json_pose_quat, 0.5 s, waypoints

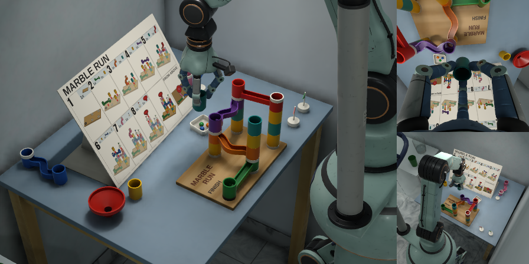R 375 97 222, 0 1 -100, 51 86 1, 27, tips 0 -23 145, 18 11 145, -18 11 145. Base. Camera -413 1120 1202, 47 -60 -65, -80 -61 -1
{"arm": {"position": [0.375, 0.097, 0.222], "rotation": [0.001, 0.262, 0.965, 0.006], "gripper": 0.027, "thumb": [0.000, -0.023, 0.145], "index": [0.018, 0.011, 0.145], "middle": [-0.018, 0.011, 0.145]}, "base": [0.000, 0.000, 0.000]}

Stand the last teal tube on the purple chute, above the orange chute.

{"arm": {"position": [0.353, 0.058, 0.210], "rotation": [0.000, 0.258, 0.966, 0.001], "gripper": 0.012, "thumb": [0.000, 0.006, 0.129], "index": [-0.015, -0.009, 0.120], "middle": [0.016, -0.009, 0.120]}}
